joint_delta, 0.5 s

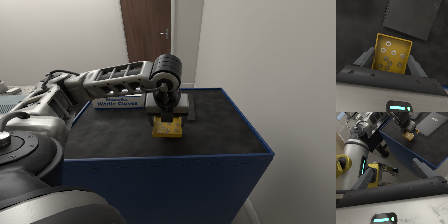R joints 92 36 -42 108 -50 90 -7, 303 -46 1271, -22 72 -66, 98 17 -14, 110. L joints 68 70 -58 132 -111 107 97, 377 314 1014, 28 25 -93, 67 -74 0, 89. Torso joints 423. Camera 105 60 1314, 60 56 -57, 68 -73 0

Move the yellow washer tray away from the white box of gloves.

R500500500500500500501500 L558369369450452494592495
